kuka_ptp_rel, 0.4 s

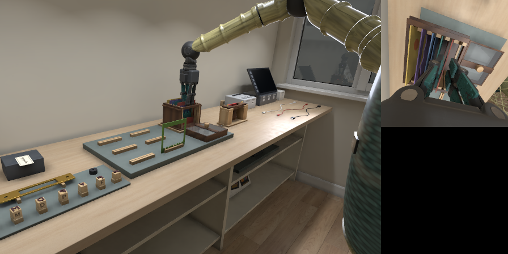R joints 127 40 22 77 -49 -61 -69, 849 -500 159, 0 0 -100, -98 21 0, 16. Torso joints 595. Camera 265 543 424, 45 -84 -32, -87 -49 7

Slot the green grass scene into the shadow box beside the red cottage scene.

PTP_REL {A1 0.65, A2 -0.10, A3 -0.03, A4 -0.13, A5 0.24, A6 -0.67, A7 -0.13}
GRIP(8.7)
